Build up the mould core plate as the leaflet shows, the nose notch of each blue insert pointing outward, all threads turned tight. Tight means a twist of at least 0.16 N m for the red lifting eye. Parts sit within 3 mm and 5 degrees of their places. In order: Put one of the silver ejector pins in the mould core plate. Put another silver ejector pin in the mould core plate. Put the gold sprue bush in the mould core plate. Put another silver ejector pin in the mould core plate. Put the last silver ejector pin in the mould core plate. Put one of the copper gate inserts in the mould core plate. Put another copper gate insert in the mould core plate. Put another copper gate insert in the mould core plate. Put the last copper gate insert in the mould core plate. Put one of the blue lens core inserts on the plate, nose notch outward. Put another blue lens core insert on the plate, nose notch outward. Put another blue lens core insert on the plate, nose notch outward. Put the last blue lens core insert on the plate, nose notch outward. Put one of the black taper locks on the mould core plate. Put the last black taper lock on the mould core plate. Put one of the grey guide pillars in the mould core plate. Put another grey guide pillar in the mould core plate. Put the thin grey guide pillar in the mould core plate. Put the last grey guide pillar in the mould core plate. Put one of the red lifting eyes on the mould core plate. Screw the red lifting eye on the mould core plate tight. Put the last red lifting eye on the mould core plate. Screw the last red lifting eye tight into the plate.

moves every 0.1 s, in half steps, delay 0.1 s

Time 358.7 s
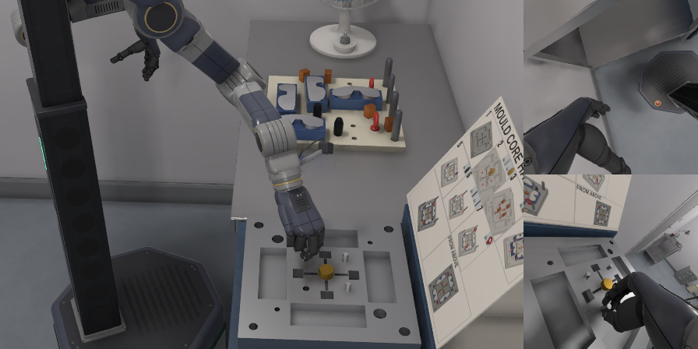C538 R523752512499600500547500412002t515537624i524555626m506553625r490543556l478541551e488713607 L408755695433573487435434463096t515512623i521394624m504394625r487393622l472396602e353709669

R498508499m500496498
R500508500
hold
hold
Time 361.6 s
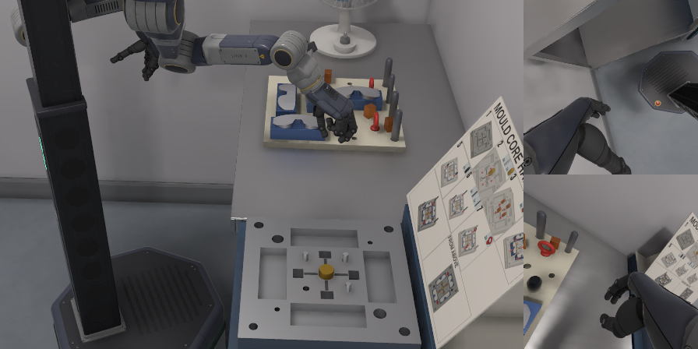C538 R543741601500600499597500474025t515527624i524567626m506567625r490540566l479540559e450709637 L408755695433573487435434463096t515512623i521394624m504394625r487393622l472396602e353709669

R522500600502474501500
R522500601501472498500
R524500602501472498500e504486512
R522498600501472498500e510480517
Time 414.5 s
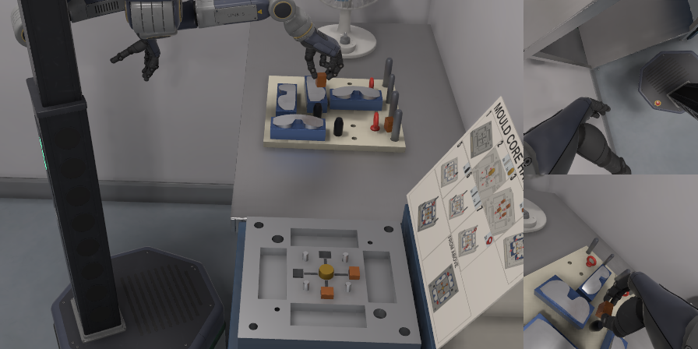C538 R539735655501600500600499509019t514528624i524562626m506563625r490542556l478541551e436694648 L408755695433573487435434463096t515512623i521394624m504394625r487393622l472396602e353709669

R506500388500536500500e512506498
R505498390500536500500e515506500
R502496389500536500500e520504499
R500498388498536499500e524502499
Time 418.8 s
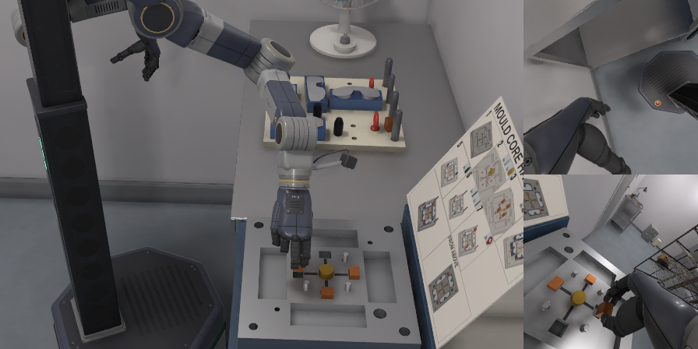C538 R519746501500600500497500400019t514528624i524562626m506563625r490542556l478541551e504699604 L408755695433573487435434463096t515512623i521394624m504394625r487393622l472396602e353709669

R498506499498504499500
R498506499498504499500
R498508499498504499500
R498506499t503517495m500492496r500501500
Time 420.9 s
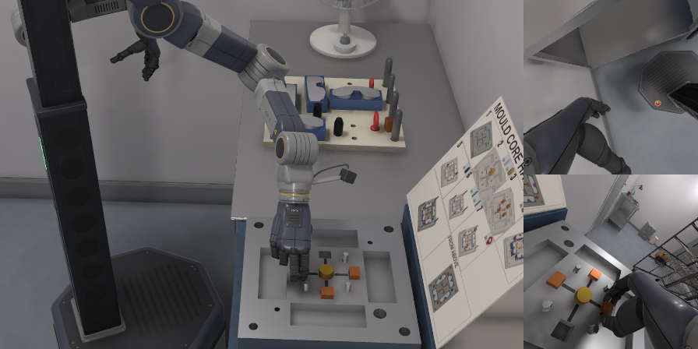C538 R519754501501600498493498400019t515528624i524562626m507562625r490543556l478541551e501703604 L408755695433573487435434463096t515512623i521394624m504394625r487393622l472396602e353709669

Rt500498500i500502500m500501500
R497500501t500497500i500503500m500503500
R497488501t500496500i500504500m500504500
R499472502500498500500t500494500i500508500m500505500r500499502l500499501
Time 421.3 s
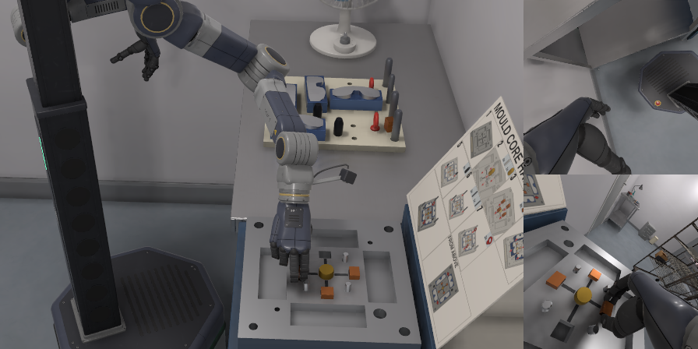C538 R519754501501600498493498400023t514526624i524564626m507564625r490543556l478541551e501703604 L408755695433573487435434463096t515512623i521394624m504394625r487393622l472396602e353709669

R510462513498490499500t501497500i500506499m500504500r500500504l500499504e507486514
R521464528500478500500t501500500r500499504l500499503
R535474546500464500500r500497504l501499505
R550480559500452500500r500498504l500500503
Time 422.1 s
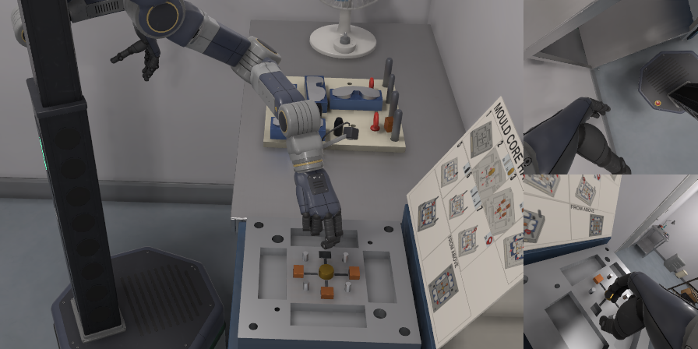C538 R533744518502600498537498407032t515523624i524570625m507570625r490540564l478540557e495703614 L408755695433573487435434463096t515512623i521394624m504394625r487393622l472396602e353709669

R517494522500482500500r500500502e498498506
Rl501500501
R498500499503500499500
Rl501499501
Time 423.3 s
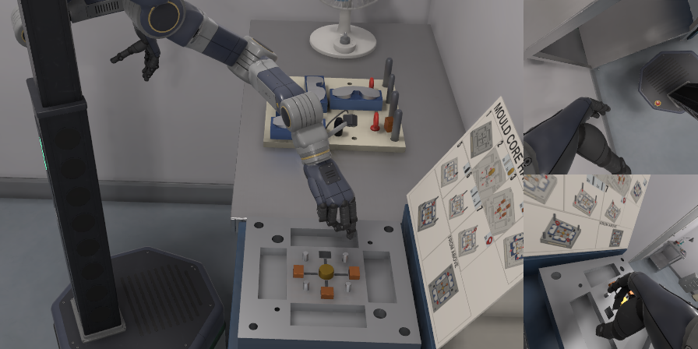C538 R538743523502600499551498414052t515504626i521592628m505549603r490540566l479539560e494704616 L408755695433573487435434463096t515512623i521394624m504394625r487393622l472396602e353709669

hold
Rm500499494
Rm500501496
R497498501t499508501i499496501
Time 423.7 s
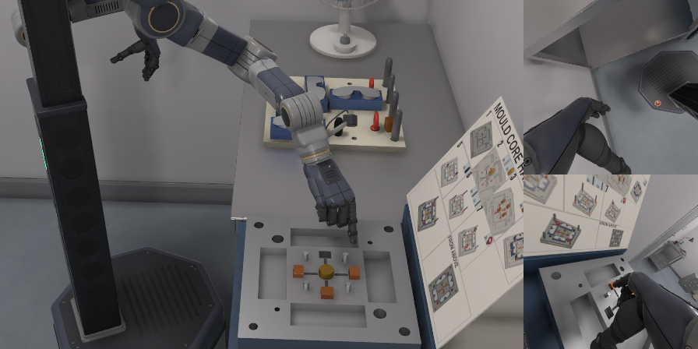C538 R538743523502600499551498414071t515488623i516605624m506543577r490540566l479539560e494704616 L408755695433573487435434463096t515512623i521394624m504394625r487393622l472396602e353709669

R501490509501494498500t499516501i499489501
R505480519500486496500t500515501i500488501
R510478534500476496500t500512500i500490500
R516480552500466494500t500512500i500490500
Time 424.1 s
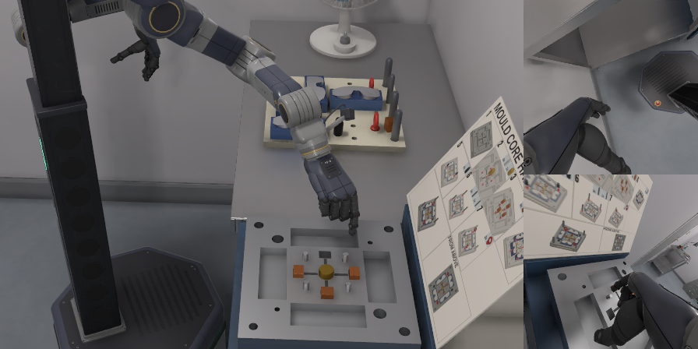C538 R540741526504600499558497418050t515503624i515593625m506544575r490540566l479539560e493704617 L408755695433573487435434463096t515512623i521394624m504394625r487393622l472396602e353709669

R521480565497458490500t500514500i500488500
R524482574496452488500t500513500i500489500
R527486578496448488500t500510500i500489500e459522511
R526490580496446488500t500503500i500492500
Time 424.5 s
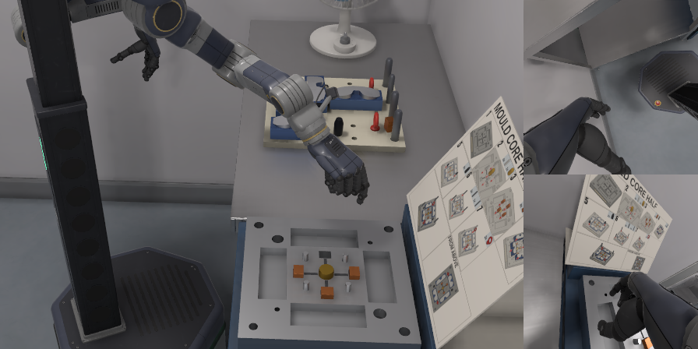C538 R545737542511599499581490442029t515518625i515580626m506544575r490540566l479539560e485708620 L408755695433573487435434463096t515512623i521394624m504394625r487393622l472396602e353709669

R528494580496448490500t500502499i500495499m500500499r500501499l500500499
R529494578494448489500t501500500i500497500r500501500l500501500
R528496580492446488500t500502500i500496500l500501500
R526496580492448488500t501508499i501490499m500500498r500500498l500500499e469518492
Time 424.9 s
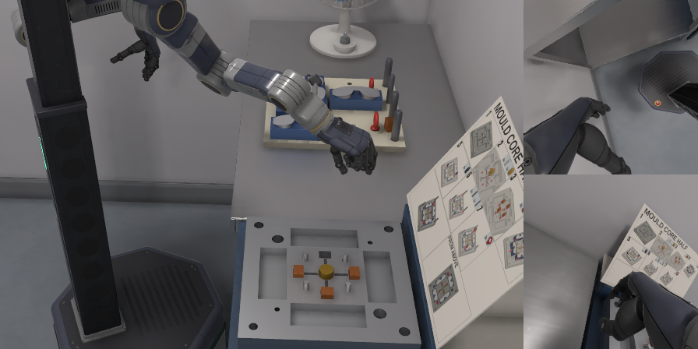C538 R552735560520598500596481480023t515521624i515574625m506544574r490540566l479539559e476714621 L408755695433573487435434463096t515512623i521394624m504394625r487393622l472396602e353709669

R526496580492448488500t500501500i500498500m500500501r500499500l500499500e478514491
R528496580490448487500t500508499i500493499m500500499r500500499l500500499e483514489
R526498580487448488500t499498501i499503501m500500502r500500501l500500501e487512488
R529496578486450488500i499502500
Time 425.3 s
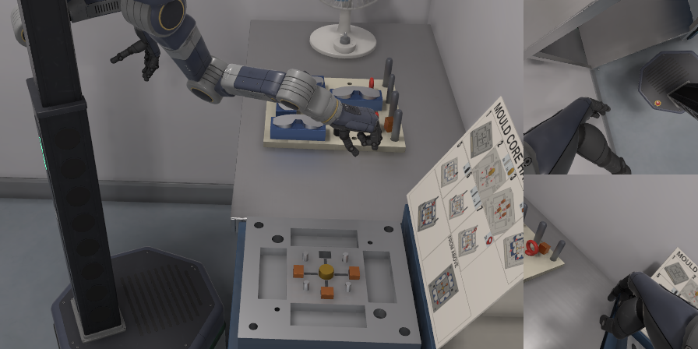C538 R559734578528596502594472521014t515527624i516567625m506544573r490540565l479539559e470718619 L408755695433573487435434463096t515512623i521394624m504394625r487393622l472396602e353709669

R529496578486450488500
R526496580485450490500t500498500
R526496580483450489500
R528494580484450487500e521490502
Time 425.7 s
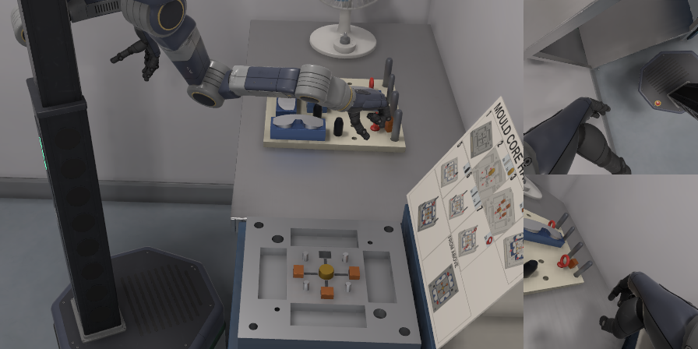C538 R566734596535594502576470558019t515524625i515570625m506544575r490540566l478539560e470719616 L408755695433573487435434463096t515512623i521394624m504394625r487393622l472396602e353709669

R527494578481452488500e526486506
R527496578479452487500e526486504
R527500578479452487500
R528500580479452487500
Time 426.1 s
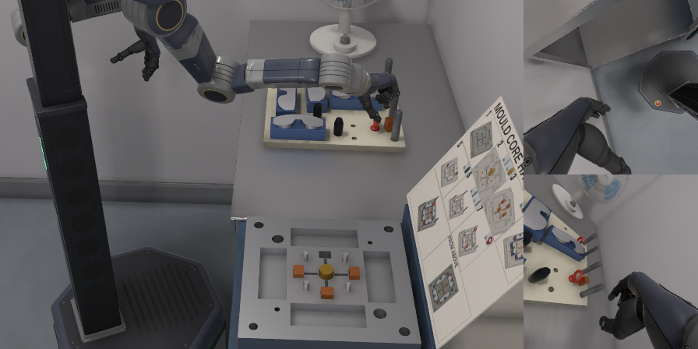C538 R572733614543590503545476586019t515523624i515570625m506544575r490540566l478539560e475716617 L408755695433573487435434463096t515512623i521394624m504394625r487393622l472396602e353709669

R527502578477454488500
R526506575477456488500
R523510567478462489500
R519514555482468491500
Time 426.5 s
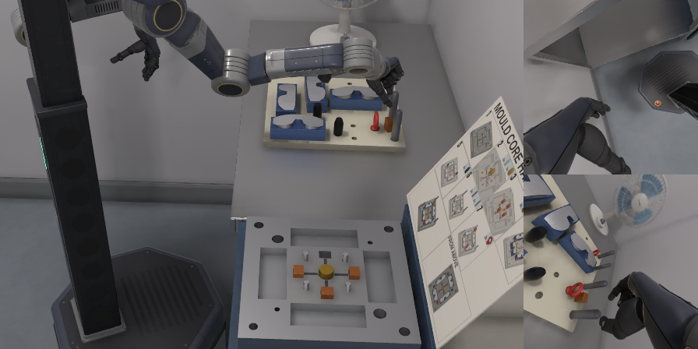C538 R579734631549587503511491599019t515523624i515570625m506544575r490540566l478539560e482712617 L408755695433573487435434463096t515512623i521394624m504394625r487393622l472396602e353709669

R512518539487478495500
R506520522493488497500
R501512509497494497500
hold
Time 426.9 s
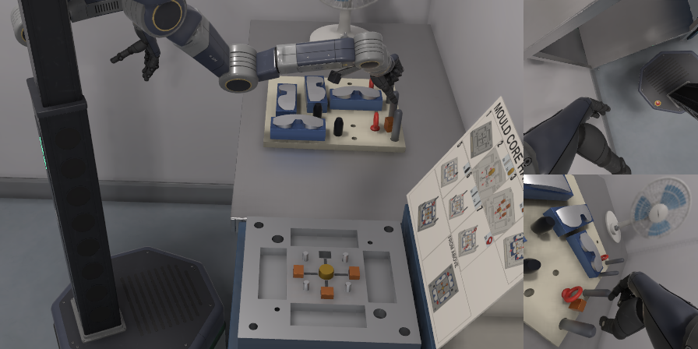C538 R582739639552585502496500600019t515523624i515570625m506544575r490540566l478539560e486710617 L408755695433573487435434463096t515512623i521394624m504394625r487393622l472396602e353709669

hold
R498498499
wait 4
R500504500500502500500
R502510501500506500500
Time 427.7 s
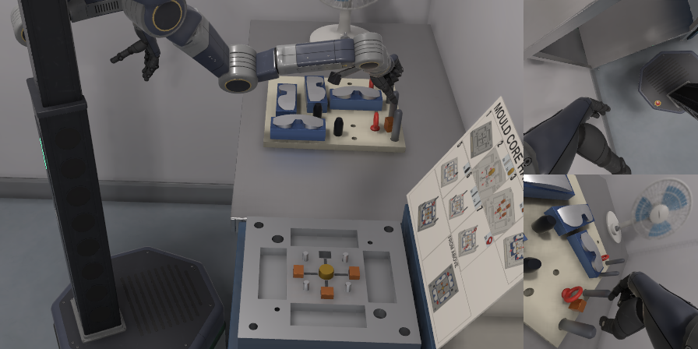C538 R582739639553585503495500600019t515523624i515570625m506544575r490540566l478539560e486710617 L408755695433573487435434463096t515512623i521394624m504394625r487393622l472396602e353709669

R499520502500506500500e493502506
R499526502500504500500
R500532500
R498538499500502500500
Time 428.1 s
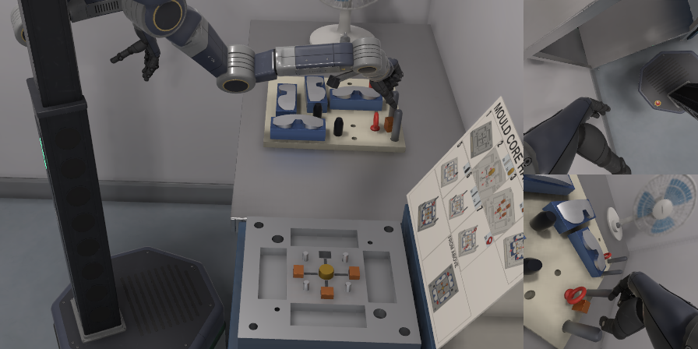C538 R582743640553585501499500600019t515523624i515570625m506544575r490540566l478539560e485710618 L408755695433573487435434463096t515512623i521394624m504394625r487393622l472396602e353709669

R498540499
R498538499
R499532497
R499528497
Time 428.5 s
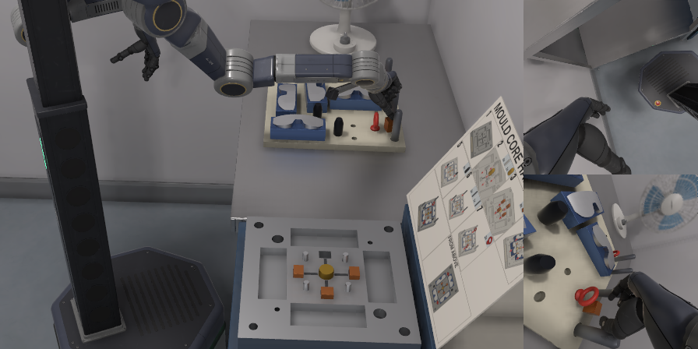C538 R582752640552585500500500600019t515523624i515570625m506544575r490540566l478539560e483712616 L408755695433573487435434463096t515512623i521394624m504394625r487393622l472396602e353709669

R498520499
R498516499
R498508499
hold
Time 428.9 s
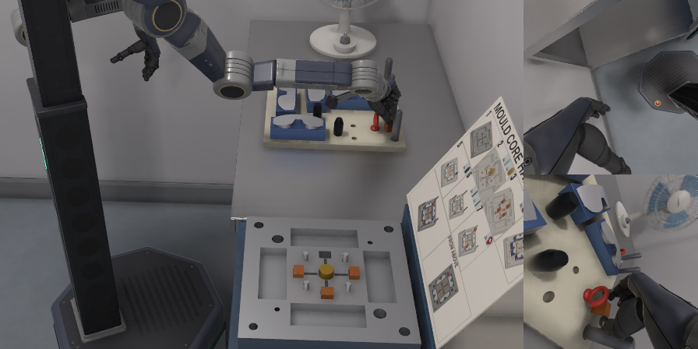C538 R583757640552585500500500600019t515523624i515570625m506544575r490540566l478539560e483713615 L408755695433573487435434463096t515512623i521394624m504394625r487393622l472396602e353709669

hold
Rt500505500i500497500
Rt500506500i500496500
Ri500496500
Rt500499500i500496500
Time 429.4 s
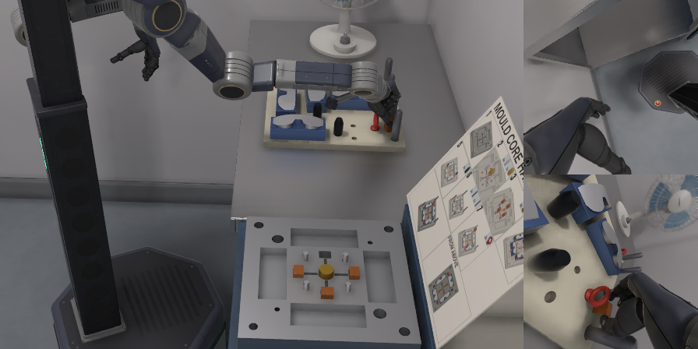C538 R582757640552585500500500600015t515526625i515569625m506544575r490540566l478539560e483713615 L408755695433573487435434463096t515512623i521394624m504394625r487393622l472396602e353709669

Ri500496500
Ri500495500
Rt500505499i500497499
Rt501513497i501491497m500500497r500500498l501500498
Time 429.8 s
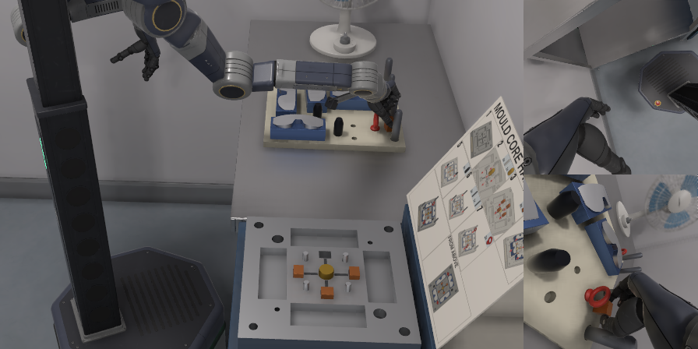C538 R582757640552585500500500600014t515526625i515565626m506544575r490540566l478539560e483713615 L408755695433573487435434463096t515512623i521394624m504394625r487393622l472396602e353709669

Rt502519495i502486495r500500497
Rt502519495i503484495m500500497l501500497
R498496499i503483494m500500497r500500497
R498484499m500500497r500500497l501500497
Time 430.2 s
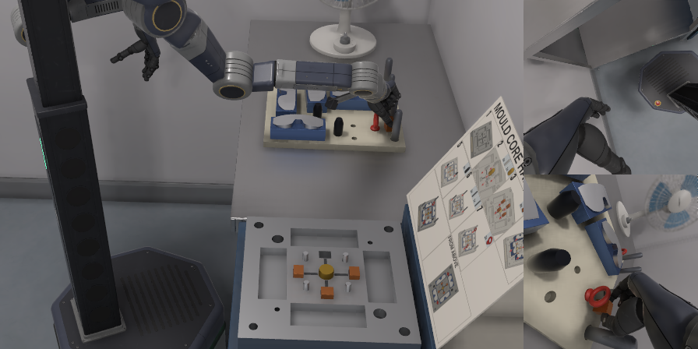C538 R583757640552585500500500600009t515529624i516564625m506544572r490540564l479539558e483713615 L408755695433573487435434463096t515512623i521394624m504394625r487393622l472396602e353709669

R498466499m500500497r500500497
R498446499m500500497r500500497l500500498
R498430499m500500497r500500497l500500498e506486517
R496416494500504500500e509482521
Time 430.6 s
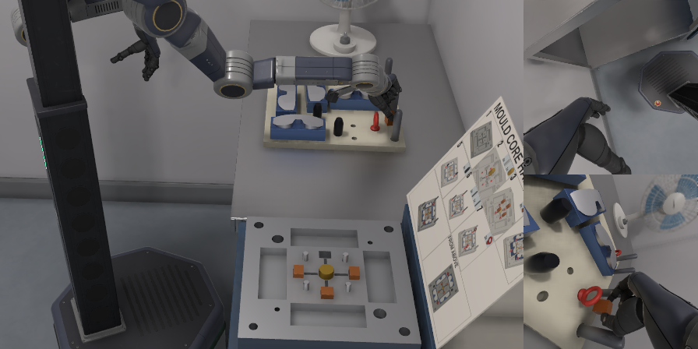C538 R582751640553585500500500600009t515530624i516564625m506544568r490540560l479539555e483712616 L408755695433573487435434463096t515512623i521394624m504394625r487393622l472396602e353709669

R493408484500508500500m500500497r500501498l500501498
R484418464500516500500
R474436440500526500500
R465466421500534500500m500501498r499501499l500501499
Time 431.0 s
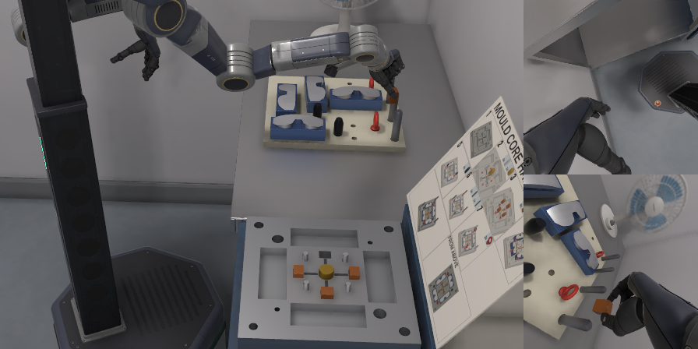C538 R581732636553585497507500600009t515530624i516564625m506544565r490540558l479540552e484710619 L408755695433573487435434463096t515512623i521394624m504394625r487393622l472396602e353709669

R463488410500538500500
R463502405500540500500e461528489
R462506407499540502500t501517495r500501499l500501499e461526489
R462508407497540501500e463526485
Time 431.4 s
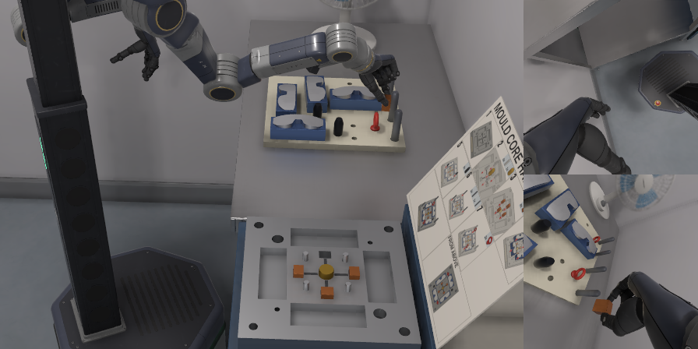C538 R573728616550585482534499594010t515530624i516564625m506545563r490541557l478541551e476716617 L408755695433573487435434463096t515512623i521394624m504394625r487393622l472396602e353709669

R462510407498540499500e464524483
R462510407500540500500
R462510407500540500500
R464510408500540500500
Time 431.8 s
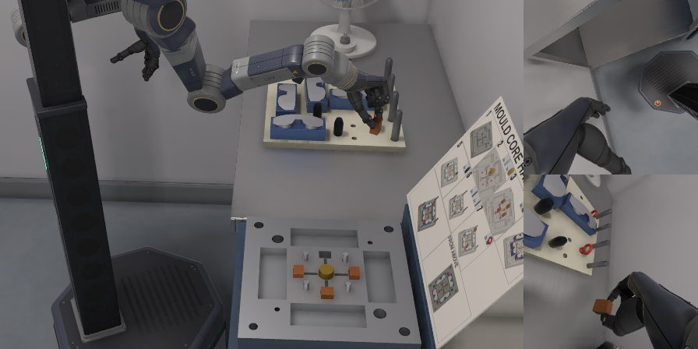C538 R565731595542585468561500579010t515530624i516564625m506545563r490542556l478542551e468722613 L408755695433573487435434463096t515512623i521394624m504394625r487393622l472396602e353709669

R464510408500540500500
R464508408499540502500
R463508405497540501500e485506490
R463510405498540499500e486504492
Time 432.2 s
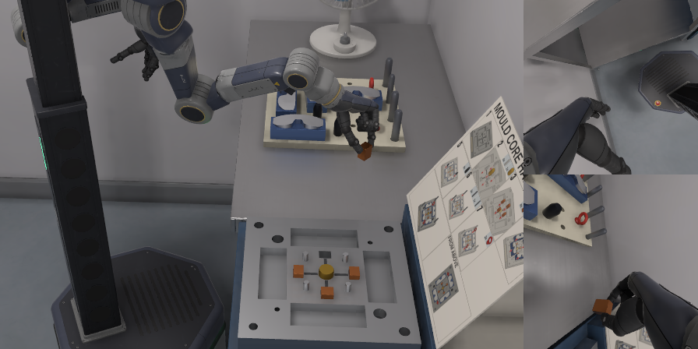C538 R557733574530585457582500557010t515530624i516564625m506545563r490542556l478542551e462725608 L408755695433573487435434463096t515512623i521394624m504394625r487393622l472396602e353709669

R464510408500540500500
R462508407500540500500
R463508405498540499500
R465512406498540499500
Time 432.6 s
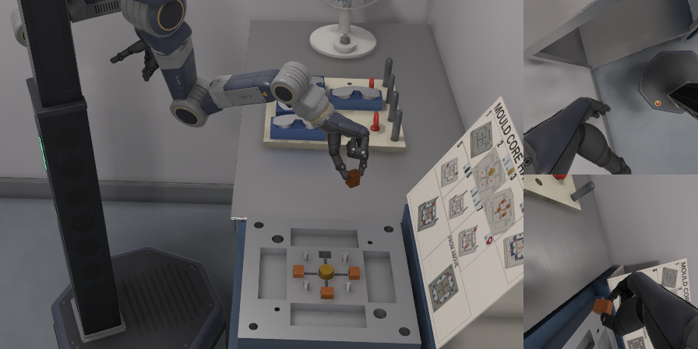C538 R548736553515585450596500529010t515530624i516564625m506545563r490542556l478542551e461726606 L408755695433573487435434463096t515512623i521394624m504394625r487393622l472396602e353709669

R464514408500540500500e525494503
R463518410500538500500e533490505
R466520413500536500500e532490500
R470520423499532502500
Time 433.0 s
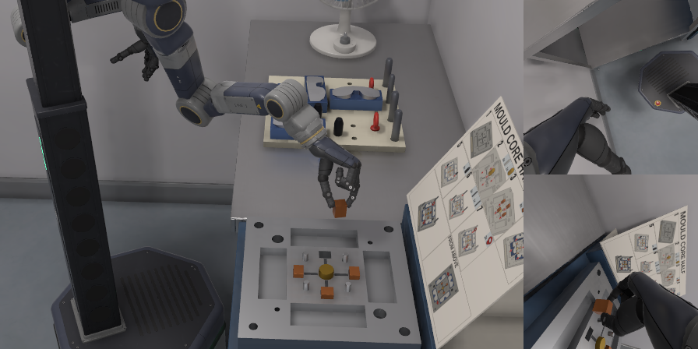C538 R540739531499585448600500499010t515530624i516564625m506545563r490542556l478542551e466725606 L408755695433573487435434463096t515512623i521394624m504394625r487393622l472396602e353709669

R476522436497526501500
R485522457498518499500
R488520476498512499500
R494510489
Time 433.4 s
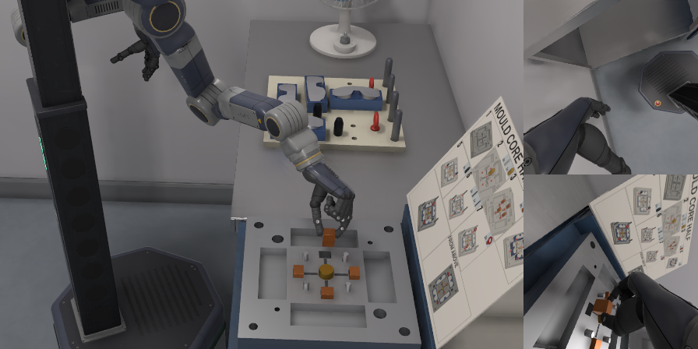C538 R535745517488585449598501478010t515530624i516564625m506545563r490542556l478542551e471723605 L408755695433573487435434463096t515512623i521394624m504394625r487393622l472396602e353709669

hold
R499498502
hold
hold
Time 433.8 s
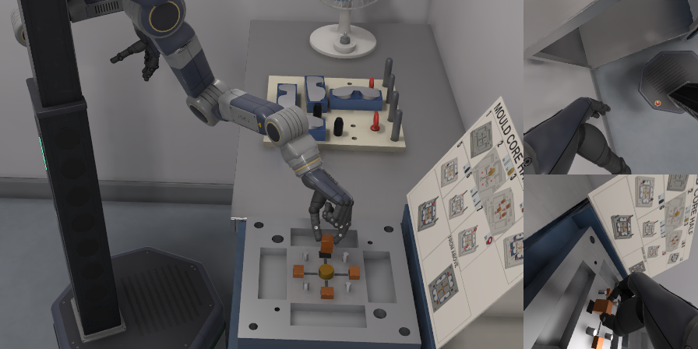C538 R534746516487585449597500476010t515530624i516564625m506545563r490542556l478542551e471723604 L408755695433573487435434463096t515512623i521394624m504394625r487393622l472396602e353709669

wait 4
R497500501501498498500
R496504500503496499500
R494506500503494499500
R494506500503494497500
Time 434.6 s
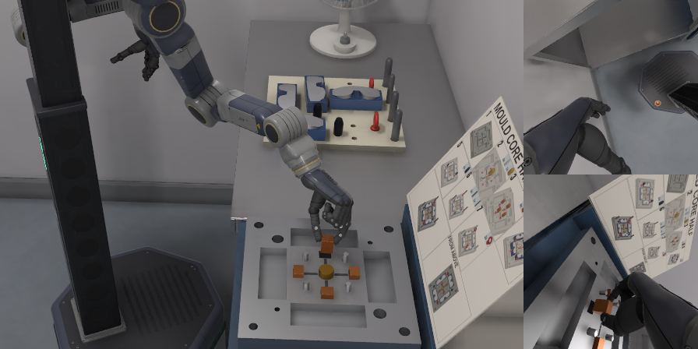C538 R534747516488585449597500478010t515530624i516564625m506545563r490542556l478542551e470724604 L408755695433573487435434463096t515512623i521394624m504394625r487393622l472396602e353709669

R494506500
R496506500500498500500
R499506502500498500500
R500504500
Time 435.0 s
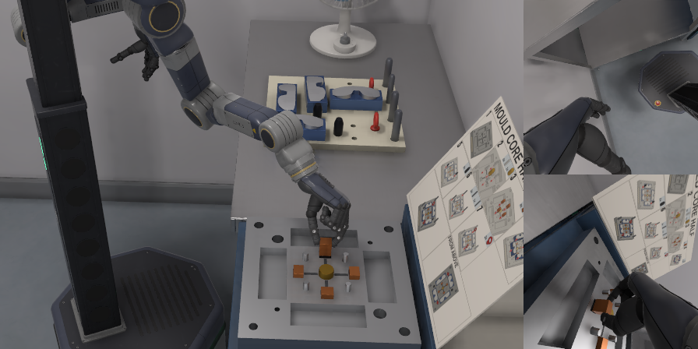C538 R533749516491586450598499481010t515530624i516564625m506545563r490542556l478542551e468725603 L408755695433573487435434463096t515512623i521394624m504394625r487393622l472396602e353709669

R498504499
R497504501
R497504501
R498506499
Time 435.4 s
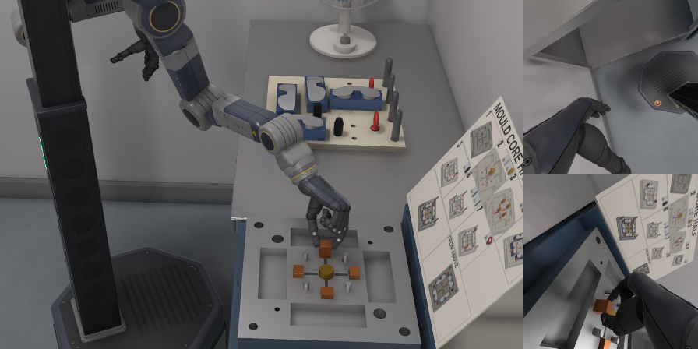C538 R533750516491586450598499481010t515530624i516564625m506545563r490542556l478542551e467725602 L408755695433573487435434463096t515512623i521394624m504394625r487393622l472396602e353709669

R498508499
R497508501
R499508502
R497510501
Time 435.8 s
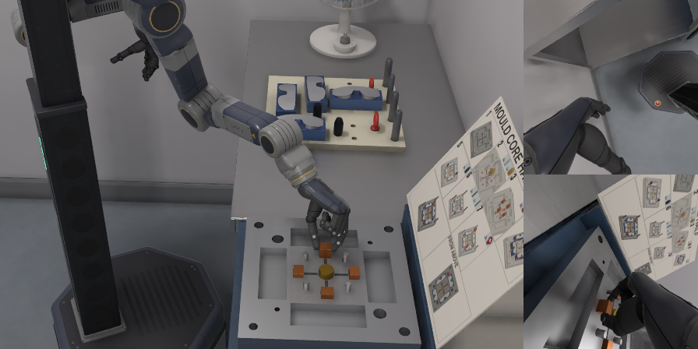C538 R533752516491586450598499481010t515530624i516564625m506545563r490542556l478542551e466726602 L408755695433573487435434463096t515512623i521394624m504394625r487393622l472396602e353709669

R497510501
R498508499
R497506501
hold
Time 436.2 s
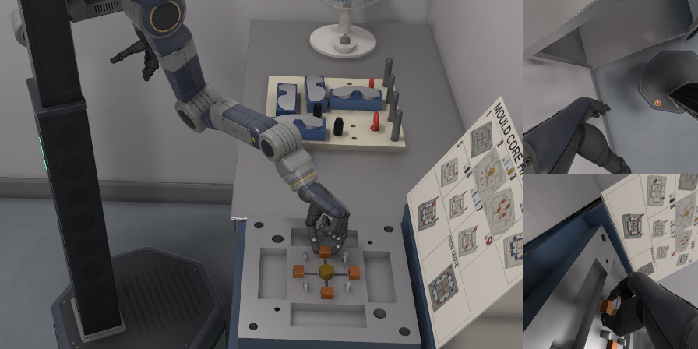C538 R533754516491586450598499481010t515530624i516564625m506545563r490542556l478542551e465726602 L408755695433573487435434463096t515512623i521394624m504394625r487393622l472396602e353709669

Rt501517495i502484495r500501500
R498502499
Re507498505
hold
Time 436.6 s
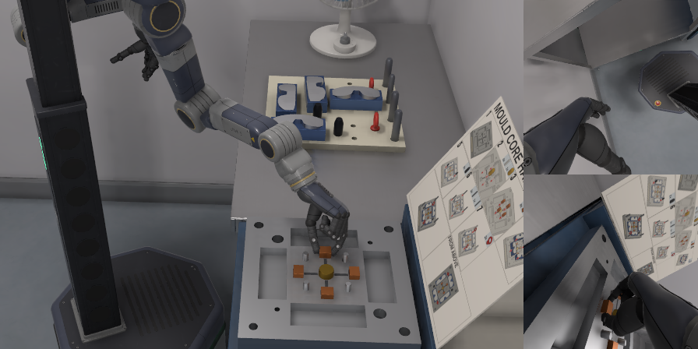C538 R533755516491586450598499481009t514530624i515564625m506545563r490543556l478542551e464726602 L408755695433573487435434463096t515512623i521394624m504394625r487393622l472396602e353709669

hold
R498504499t501508498i501492498
Rt501500500i500499500
Rt500498500i500502500
R498500499t500497500i500503500
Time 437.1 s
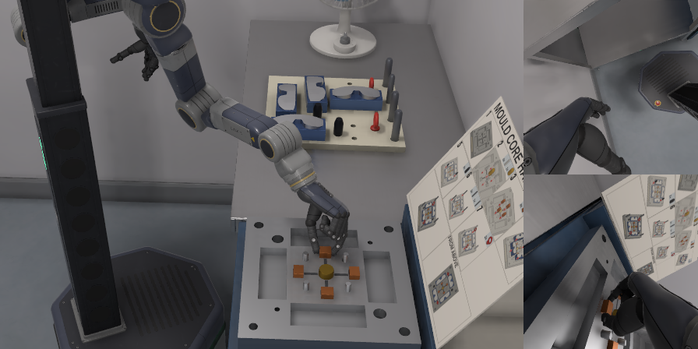C538 R533755516491586450598499481010t514530624i515564625m506545563r490543556l478542551e465726602 L408755695433573487435434463096t515512623i521394624m504394625r487393622l472396602e353709669

R498486499t500496500i500504500
R499470502t501494500i500506500m500500502r500499502l500499501
R504460521502500501500m500499507r500499504l501497503
R507458546504498500500m500498507l500499504
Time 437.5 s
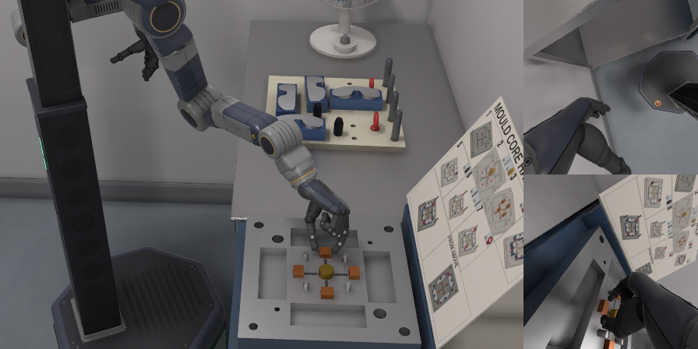C538 R533752516491586450598499481017t514525624i515569625m506545563r490542556l478542551e466726603 L408755695433573487435434463096t515512623i521394624m504394625r487393622l472396602e353709669

R511464574507498499500m500499507r500499506l500499503e491494529
R514476594509498499500m500500505l500499506e481494536
R515484603510496502500m500500502r500499505e474494537
R514488605510496502500m500500502r500500502e473492534
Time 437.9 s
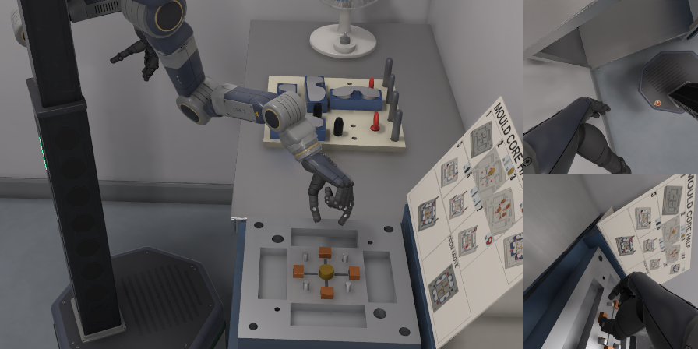C538 R536744531492588454598500483021t515522624i515572625m506543572r490541563l478540556e464724608 L408755695433573487435434463096t515512623i521394624m504394625r487393622l472396602e353709669

R514492605511496500500m500500502r500500502l501500501e472490536
R512496604511496500500
R509498605511498500500
R509498605511498500500
